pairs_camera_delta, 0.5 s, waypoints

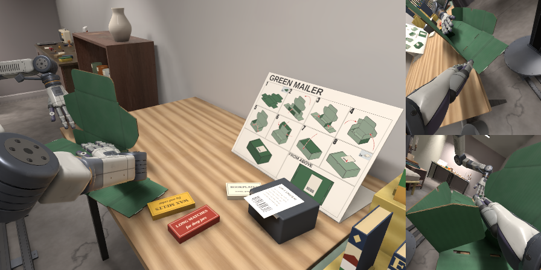R -326 120 853, -46 62 64, -49 -77 40, 28, tips 55 104 75, 27 143 97, 4 150 106, -18 145 97, -40 123 85. L -575 -58 1131, -9 84 53, -68 -44 58, 28, tips 55 -104 74, 26 -141 100, 5 -153 102, -18 -145 97, -39 -122 85. Base. Camera 1293, 0 -90 -44

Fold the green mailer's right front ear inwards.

R: position x=-1 y=+5 z=+1 rotation rx=-0.7 ry=-0.5 rz=+0.9 thumb thumb_x=+0 thumb_y=+1 thumb_z=+0 index index_x=+0 index_y=+0 index_z=+0 middle middle_x=+0 middle_y=+3 middle_z=-4 ring ring_x=+0 ring_y=+1 ring_z=-1 little little_x=+0 little_y=+0 little_z=+0 | L: position x=-75 y=+44 z=-83 rotation rx=-0.2 ry=-5.0 rz=-2.5 thumb thumb_x=+1 thumb_y=+0 thumb_z=+0 index index_x=+0 index_y=-3 index_z=-4 middle middle_x=+0 middle_y=+0 middle_z=+1 ring ring_x=+0 ring_y=+0 ring_z=+0 little little_x=+0 little_y=+0 little_z=+0 | base forward=+0 left=+0 turn_left=+0.0
